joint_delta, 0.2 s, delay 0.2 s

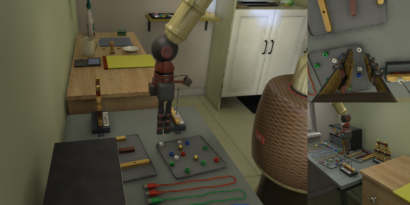R joints 1 21 37 90 0 33 -4, 578 -8 873, -2 0 -100, 6 -100 0, 26. Torso joints 252. Base. Camera 735 781 1384, -14 -88 -46, -99 14 3

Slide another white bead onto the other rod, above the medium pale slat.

R500526514490503466498500 B500500500
